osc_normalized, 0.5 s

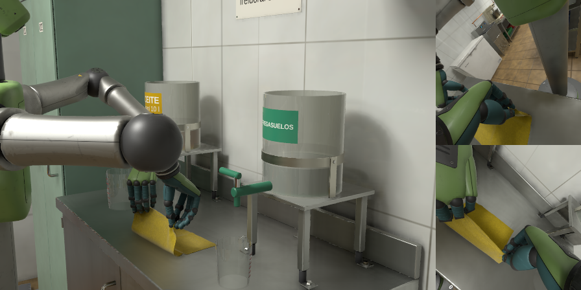R 443 -83 88, -19 -4 -98, 90 38 -19, 0, tips 14 41 125, 21 50 126, 4 48 126, -12 47 122, -27 49 109. L 381 80 81, -3 3 -100, 47 88 1, 0, tips 14 -40 125, 21 -51 126, 3 -49 127, -13 -49 123, -28 -49 109. Camera 175 -1169 481, 33 93 -18, 94 -33 -1

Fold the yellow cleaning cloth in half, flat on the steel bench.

[0.374, 0.122, -0.119, -0.050, 0.025, 0.084, 1.00, 0.000, 0.000, 0.000, 0.000, 0.000, 0.000, 0.000, 0.000, 0.000, 0.000, 0.000, 0.000, 0.000, 0.000, 0.000, 0.345, 0.104, -0.096, -0.005, -0.110, -0.024, 1.00, 0.000, 0.000, 0.000, 0.000, 0.000, 0.000, 0.000, 0.000, 0.000, 0.000, 0.000, 0.000, 0.000, 0.000, 0.000]
